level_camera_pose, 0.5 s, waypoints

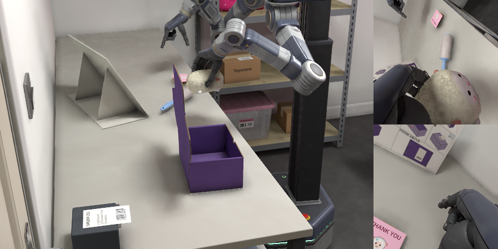R -74 627 2256, 0 100 0, -97 0 -23, 72, tips 15 -12 123, 15 105 124, 6 44 79, -10 40 68, -22 39 63. L 47 614 1731, -39 91 -10, 26 0 -97, 51, tips 16 -13 125, 21 -79 126, 4 -80 125, -12 -78 122, -28 -76 110. Base. Camera 792, -1 41 91, 100 3 0
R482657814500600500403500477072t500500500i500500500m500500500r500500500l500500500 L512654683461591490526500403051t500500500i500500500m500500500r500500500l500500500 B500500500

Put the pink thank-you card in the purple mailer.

R483663813499600500403499476061t500509501i500496501m500499496r500500499l500500496 L512654683461591489526500404038t499493500i500503500m500501500r500504500
